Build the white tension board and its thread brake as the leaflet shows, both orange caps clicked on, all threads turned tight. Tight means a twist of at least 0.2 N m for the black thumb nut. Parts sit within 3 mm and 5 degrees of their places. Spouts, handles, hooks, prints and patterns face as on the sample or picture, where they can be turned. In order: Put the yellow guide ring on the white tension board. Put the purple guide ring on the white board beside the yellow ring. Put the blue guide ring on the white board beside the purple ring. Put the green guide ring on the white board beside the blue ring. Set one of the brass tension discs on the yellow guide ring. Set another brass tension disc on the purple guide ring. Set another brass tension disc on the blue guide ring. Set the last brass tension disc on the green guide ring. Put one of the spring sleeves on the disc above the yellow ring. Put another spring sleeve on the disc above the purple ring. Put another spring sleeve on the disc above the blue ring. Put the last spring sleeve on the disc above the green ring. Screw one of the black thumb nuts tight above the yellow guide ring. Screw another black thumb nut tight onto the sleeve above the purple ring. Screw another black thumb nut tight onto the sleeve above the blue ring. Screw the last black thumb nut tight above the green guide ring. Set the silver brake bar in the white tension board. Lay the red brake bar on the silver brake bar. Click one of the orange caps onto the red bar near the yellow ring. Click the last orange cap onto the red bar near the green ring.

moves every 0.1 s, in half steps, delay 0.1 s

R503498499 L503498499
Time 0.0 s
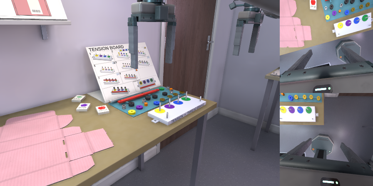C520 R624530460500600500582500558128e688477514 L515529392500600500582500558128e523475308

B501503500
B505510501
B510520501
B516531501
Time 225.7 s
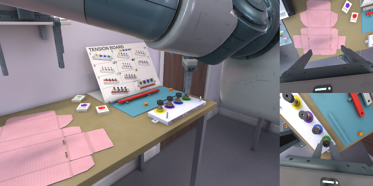C520 R565581470500600500525500597029e641507508 L432529374500600500580500560128e442475290

R503498499500646500500
R503498499502646501500
R503498499500646500500e499514497
R503498499500646500500
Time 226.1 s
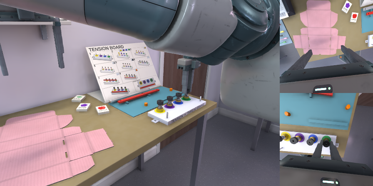C520 R565581470500600500588500547029e642509507 L432529374500600500580500560128e442475290

R503498499500648500500
R503498499500648500500e496510499
R503498499500648500500
R503498499500646500500
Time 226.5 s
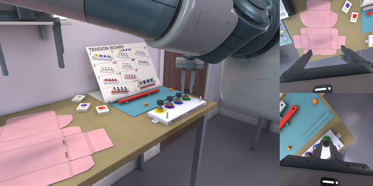C520 R565581470500600500597500476029e642511507 L432529374500600500580500560128e442474290

R503498499500646500500
R503498499500646500500
R501498498500648500500e498510499
R501498498500648500500
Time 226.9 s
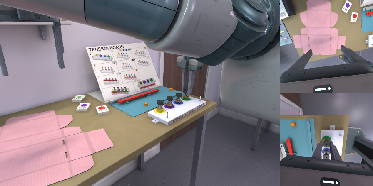C520 R565581470500600500548500412029e642514507 L432529374500600500580500560128e442475290

R501498498500648500500
R503498499500646500500
R503498499500646500500
R503498499500646500500e499516497
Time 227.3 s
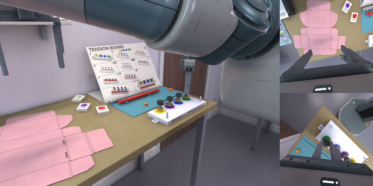C520 R565581470500600500466500406029e642516507 L432529374500600500580500560128e442475290

R503498499500648500500
R503498499500648500500
R503498499499648502500
R503498499499646502500e501514496
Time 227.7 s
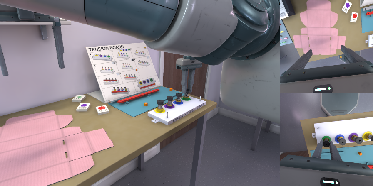C520 R565581470500600500408500462029e642519506 L432529374500600500580500560128e442475290

R503498499500646500500
R503498499500646500500
R503498499500622500500
R503498499500578500500
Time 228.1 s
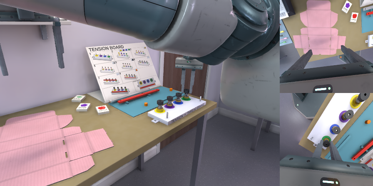C520 R565581470500600500410500543029e642521505 L432529374500600500580500560128e442475290

hold
hold
hold
hold
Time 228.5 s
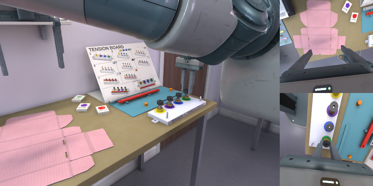C520 R565581470500600500429500571029e642523505 L432529374500600500580500560128e442475290

R503498499500500500510
R503498499500500500508
hold
hold
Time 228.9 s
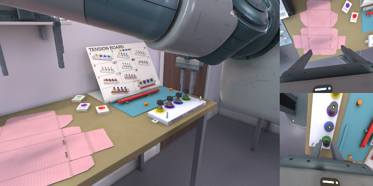C520 R565581470500600500429500571038e642523505 L432529374500600500580500560128e442475290

R502498501500492500500
R502498501500454500500
R503498499500408500500e499484504
R503500499499374502500
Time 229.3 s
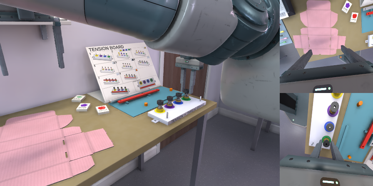C520 R565581470501600500421501561037e642522505 L432529374500600500580500560128e442475290

R503500499499358502500
R502500501499354502500
R502498501500354500500e500482504
R502498501502354501500
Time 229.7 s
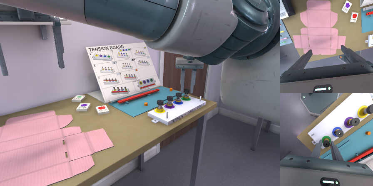C520 R565581470500600500400500497037e642520506 L432529374500600500580500560128e442475290

R503498499502354501500
R503498499500352500500
R503498499500352500500e499480504
R503498499500354500500
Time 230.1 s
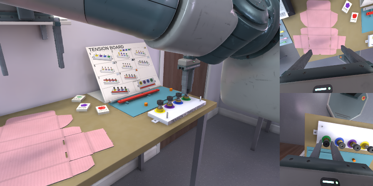C520 R565581470500600500443500418037e642517506 L432529374500600500580500560128e442475290

R502498501500354500500
R503498499500354500500
R503498499500352500500
R503498499500352500500e501484503
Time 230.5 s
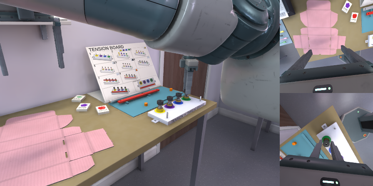C520 R565581470500600500512500401037e642514507 L432529374500600500580500560128e442475290

R503500499500354500500
R502500501500354500500
R503500499498354499500
R502498501500352500500e495480502
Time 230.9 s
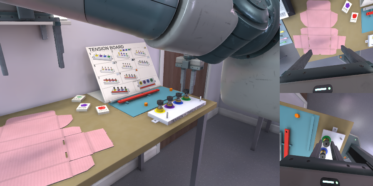C520 R565581470500600500582500443037e642512507 L432529374500600500580500560128e442474290

R503498499500352500500
R503498499500354500500
R503498499500354500500
R503498499500354500500
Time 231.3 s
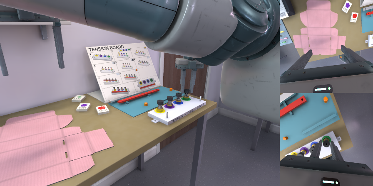C520 R565581470500600500595500533037e642509507 L432529374500600500580500560128e442475290

R502498501500352500500e496486500
R503498499500352500500
R502498501500354500500
R503500499500354500500e493482502
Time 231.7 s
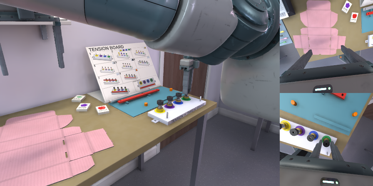C520 R565581470500600500539500592037e641507508 L432529374500600500580500560128e442474290

R503500499502362501500
R503498499502400501500
R501498498500444500500
R502498501
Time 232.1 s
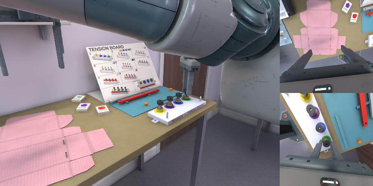C520 R565581470500600500474500596037e641505508 L432529374500600500580500560128e442475290

R502500501500494500464
hold
R503498499
hold
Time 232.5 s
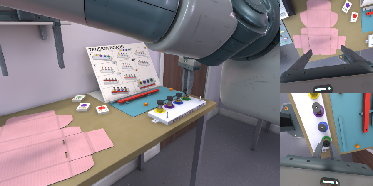C520 R565581470500600500465500594027e641505508 L432529374500600500580500560128e442475290

R503498499500510500500
R503498499500548500500
R503498499500592500500
R503498499500626500500
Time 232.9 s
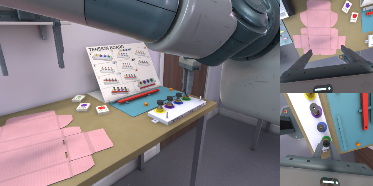C520 R565581470500600500485500599027e641505508 L432529374500600500580500560128e442475290

R503498499500640500500e501514498
R503498499500646500500
R503498499500646500500
R503498499500648500500e503514499
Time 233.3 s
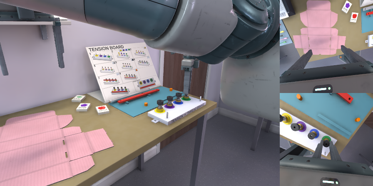C520 R565581470500600500561500579027e641508507 L432529374500600500580500560128e442474290

R503498499500646500500
R503498499500648500500e498508499
R503498499500646500500
R503498499500648500500
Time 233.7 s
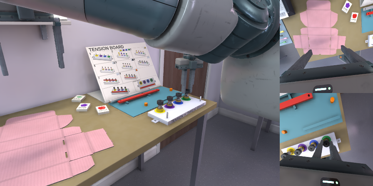C520 R565581470500600500600500507027e641510507 L432529374500600500580500560128e442475290

R503498499502646501500
R503498499502648501500
R503498499502646501500e503516499
R503498499502648501500
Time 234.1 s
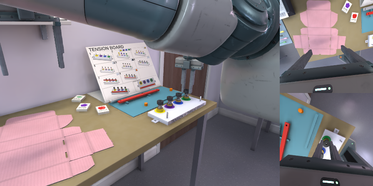C520 R565581470500600500579500439027e642512507 L432529374500600500580500560128e442475290

R501498498502646501500e498510499
R501498498502646501500
R501498498502646501500
R503498499502648501500
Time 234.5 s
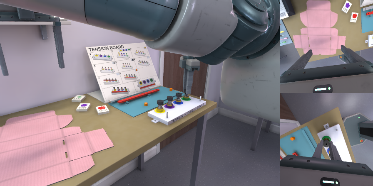C520 R565581470500600499508499400027e642514507 L432529374500600500580500560128e442475290

R503498499502648501500e499514497
R503498499502648501500
R503498499500646500500
R503498499500646500500
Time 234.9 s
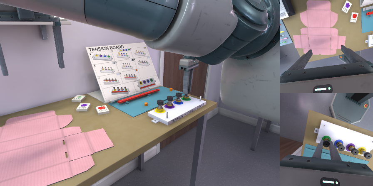C520 R565581470500600500424500435027e642518506 L432529374500600500580500560128e442475290

R503498499500646500500e497516497
R503498499500646500500
R503498499500648500500
R503498499500648500500e497516497
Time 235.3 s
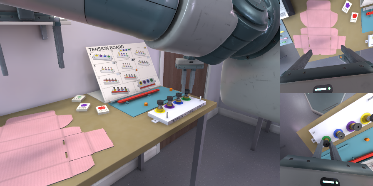C520 R565581470500600500400500502027e642520506 L432529374500600500580500560128e442475290

R503498499500640500500
R503498499500600500500
R503498499500556500500
hold
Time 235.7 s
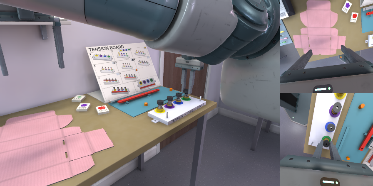C520 R565581470500600500428500569027e642523505 L432529374500600500580500560128e442475290

hold
hold
hold
R503498499500500500510
hold
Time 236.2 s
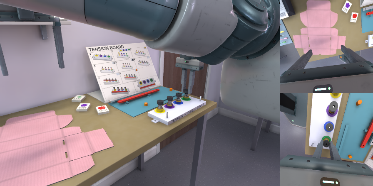C520 R565581470500600500429500571027e642523505 L432529374500600500580500560128e442475290

hold
hold
R502500501500474500500
R502500501500430500500
R503498499500388500500e500482504
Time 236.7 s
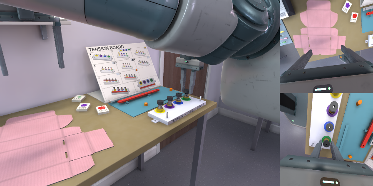C520 R565581470500600500425500566037e642523505 L432529374500600500580500560128e442475290

R503498499500364500500
R503498499500356500500
R503498499500354500500
R502498501500354500500e500482504
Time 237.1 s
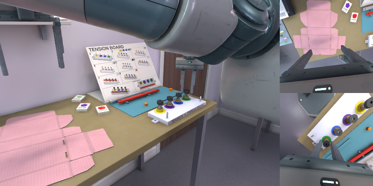C520 R565581470500600500400500498037e642520506 L432529374500600500580500560128e442475290

R503500499500352500500
R503500499500352500500
R503498499500352500500
R503498499500354500500e503484503
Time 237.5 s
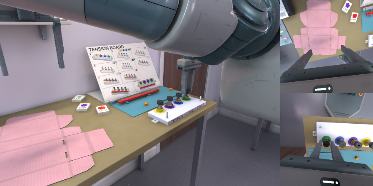C520 R565581470500600500427500431037e642517506 L432529374500600500580500560128e442475290

R502498501500354500500
R502498501500354500500
R502500501500354500500e497480503
R503498499498354499500
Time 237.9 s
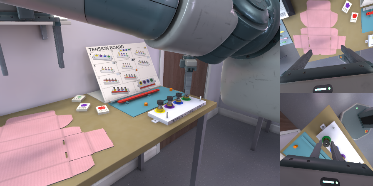C520 R565581470500600501502501400037e642515507 L432529374500600500580500560128e442474290

R503498499500352500500
R503498499500352500500
R503498499500352500500
R503498499500354500500e497484501
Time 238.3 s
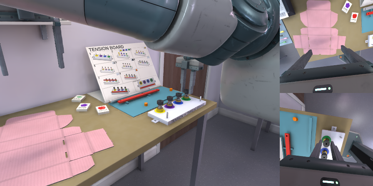C520 R565581470500600500582500443037e642512507 L432529374500600500580500560128e442475290

R502498501500354500500
R503500499500354500500
R503500499500354500500
R503498499500354500500e496486500
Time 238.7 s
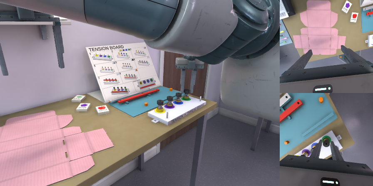C520 R565581470500600500599500512037e642510507 L432529374500600500580500560128e442475290

R502498501500352500500
R502498501501352498500
R503500499500352500500
R501498498500354500500e495486502
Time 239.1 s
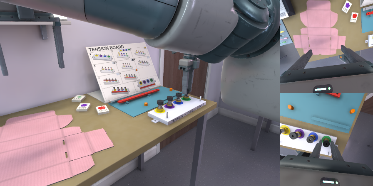C520 R565581470500600500548500587037e641507508 L432529374500600500580500560128e442474290

R503498499500354500500
R503498499500378500500
R503498499500422500500
hold
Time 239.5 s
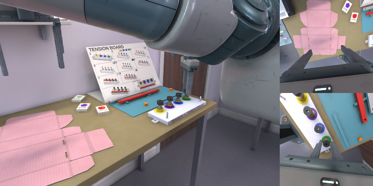C520 R565581470500600500473500596037e641505508 L432529374500600500580500560128e442475290

hold
R502498501502498501463
hold
hold
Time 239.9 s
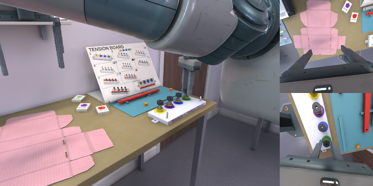C520 R565581470500600500465500594029e641505508 L432529374500600500580500560128e442475290

hold
R503498499500526500500
R503498499500570500500e500504500
R503498499500612500500
R503498499500636500500
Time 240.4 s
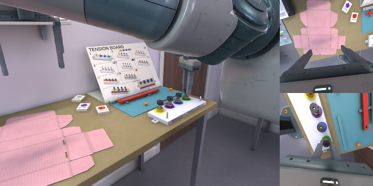C520 R565581470500600500485500599029e641506508 L432529374500600500580500560128e442475290

R503498499500644500500e498508499
R503498499500646500500
R503498499500646500500
R503498499500646500500
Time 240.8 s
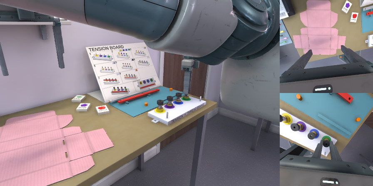C520 R565581470500600500561500579029e641508508 L432529374500600500580500560128e442475290

R503498499500648500500
R503500499500648500500e501516498
R503498499500648500500
R503498499500646500500
